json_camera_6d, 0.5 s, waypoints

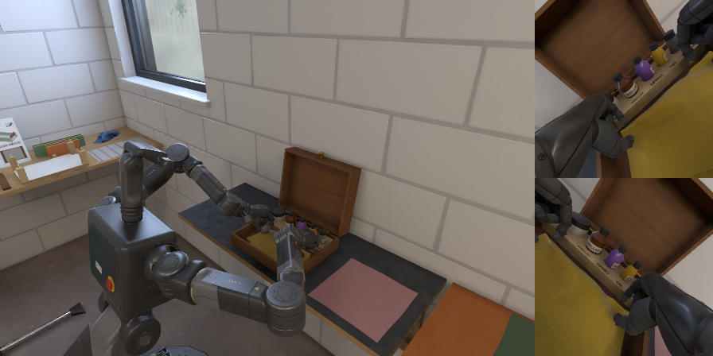R 140 271 1267, 17 76 63, 53 -61 59, 12, tips 15 27 124, 15 66 125, 6 43 74, -9 41 65, -22 39 58. L -3 208 1403, 25 79 56, -81 49 -33, 12, tips 15 -28 124, 15 -66 125, 7 -43 73, -10 -41 63, -22 -39 57. Base. Camera 861, -3 -89 -46
{"right": {"position": [0.140, 0.271, 1.267], "rotation": [-0.832, -0.230, 0.505, 0.528, -0.609, 0.592], "gripper": 0.012, "thumb": [0.015, 0.027, 0.124], "index": [0.015, 0.066, 0.125], "middle": [0.006, 0.043, 0.074], "ring": [-0.009, 0.041, 0.065], "little": [-0.022, 0.039, 0.058]}, "left": {"position": [-0.003, 0.208, 1.403], "rotation": [0.538, 0.371, -0.757, -0.806, 0.488, -0.334], "gripper": 0.012, "thumb": [0.015, -0.028, 0.124], "index": [0.015, -0.066, 0.125], "middle": [0.007, -0.043, 0.073], "ring": [-0.010, -0.041, 0.063], "little": [-0.022, -0.039, 0.057]}, "base": [0.000, 0.000, 0.000]}

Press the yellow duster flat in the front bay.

{"right": {"position": [0.134, 0.223, 1.237], "rotation": [-0.831, -0.228, 0.507, 0.549, -0.482, 0.683], "gripper": 0.030, "thumb": [0.015, 0.016, 0.124], "index": [0.015, 0.078, 0.125], "middle": [0.006, 0.043, 0.073], "ring": [-0.009, 0.041, 0.066], "little": [-0.022, 0.039, 0.059]}, "left": {"position": [-0.008, 0.185, 1.386], "rotation": [0.538, 0.369, -0.758, -0.821, 0.435, -0.371], "gripper": 0.023, "thumb": [0.015, -0.018, 0.124], "index": [0.015, -0.075, 0.125], "middle": [0.006, -0.043, 0.075], "ring": [-0.010, -0.041, 0.065], "little": [-0.022, -0.040, 0.058]}, "base": [0.000, 0.000, 0.000]}
